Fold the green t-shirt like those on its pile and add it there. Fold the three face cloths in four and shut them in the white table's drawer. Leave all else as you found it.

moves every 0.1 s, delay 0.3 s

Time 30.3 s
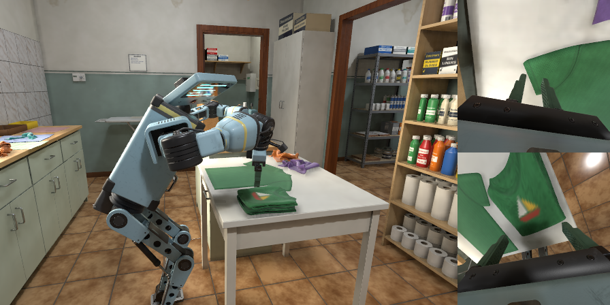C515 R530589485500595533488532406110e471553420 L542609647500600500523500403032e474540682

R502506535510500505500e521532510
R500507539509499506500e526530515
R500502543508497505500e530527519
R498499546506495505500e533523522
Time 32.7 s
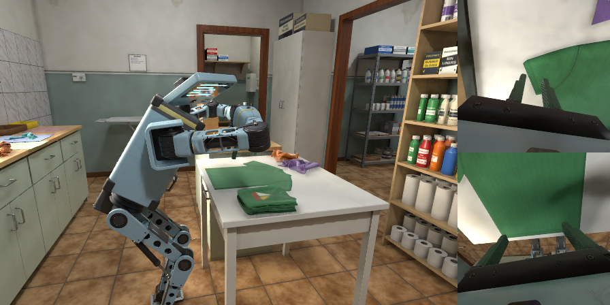C515 R506588572487599512521514403110e529545492 L542609647500600500523500403032e474540682

R498502502496499496500
R499501502497500497500
R500501501498500497500
Re498493502
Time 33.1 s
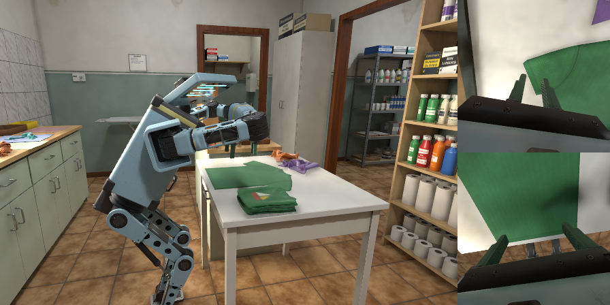C515 R504589573497600503523503403110e528539498 L542609647500600500523500403032e474540682

hold
hold
hold
Re502507501
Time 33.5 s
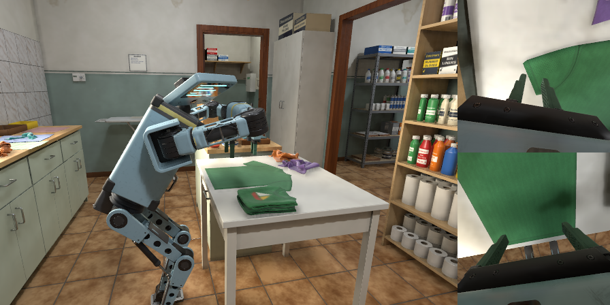C515 R504589574500600500523500403110e527536500 L542609647500600500523500403032e474540682

Re504515502
Re504518504
R498501502500500500460
R493505508500500500460
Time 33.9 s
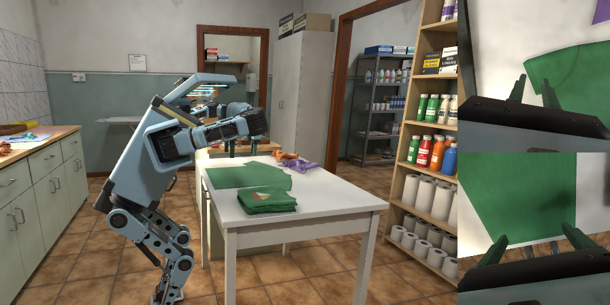C515 R504589573500600500523500403110e528539500 L542609647500600500523500403032e474540682

R487510515500500500460
R480515523500500500460
R476518529500500500460
R474520531500500500473
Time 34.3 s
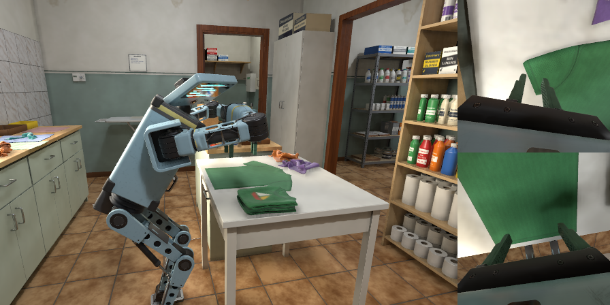C515 R502591576500600500523500403080e528543505 L542609647500600500523500403032e474540682

R474520530
R474519530
R474519531
R474520531
